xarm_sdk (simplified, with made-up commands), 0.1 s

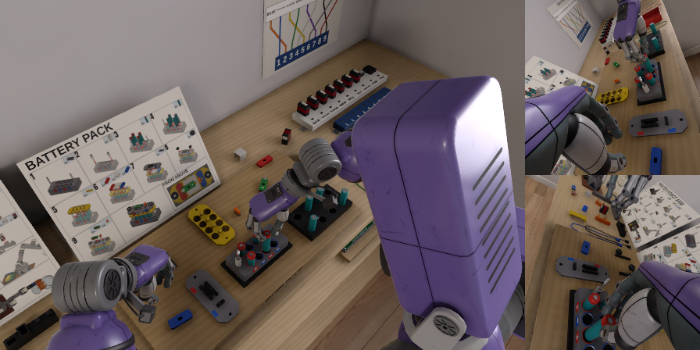R 463 -61 125, 0 0 -100, 50 86 0, 10, tips 15 33 124, 24 59 125, 6 59 125, -10 43 56. L 487 207 184, 0 0 -100, -46 89 0, 19, tips 15 -30 124, 24 -63 125, 6 -64 125, -10 -40 66. Base. Camera 108 333 889, 47 -49 -73, -70 -71 3
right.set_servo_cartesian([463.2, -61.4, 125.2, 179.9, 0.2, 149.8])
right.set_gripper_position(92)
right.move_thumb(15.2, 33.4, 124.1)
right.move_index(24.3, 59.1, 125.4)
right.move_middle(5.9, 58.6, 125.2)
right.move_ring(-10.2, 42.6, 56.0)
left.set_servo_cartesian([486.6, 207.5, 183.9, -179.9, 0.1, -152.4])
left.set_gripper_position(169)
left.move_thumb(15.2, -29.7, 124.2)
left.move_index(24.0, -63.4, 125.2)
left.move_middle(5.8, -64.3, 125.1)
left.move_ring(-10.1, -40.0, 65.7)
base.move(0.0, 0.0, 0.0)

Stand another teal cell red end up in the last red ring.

right.set_servo_cartesian([462.4, -61.5, 120.1, 179.9, 0.3, 149.8])
right.set_gripper_position(0)
right.move_thumb(16.2, 43.1, 121.5)
right.move_index(22.9, 53.2, 123.4)
right.move_middle(5.7, 53.8, 123.2)
right.move_ring(-10.2, 42.6, 55.9)
left.set_servo_cartesian([486.4, 207.2, 184.1, -179.9, 0.1, -152.4])
left.set_gripper_position(171)
left.move_thumb(15.4, -29.8, 124.2)
left.move_index(23.9, -63.1, 125.1)
left.move_ring(-10.1, -40.1, 65.6)
